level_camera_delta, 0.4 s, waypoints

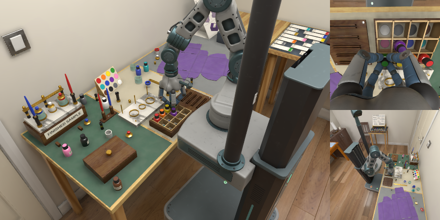R 8 775 922, 1 100 0, -99 1 -12, 18, tips 0 -19 157, 19 0 157, 0 18 157, -19 0 157. Base. Camera 1595, -2 67 74, 100 3 0

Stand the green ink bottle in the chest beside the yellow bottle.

R500497500500500500505t500498500i502500500m500503500r497500500
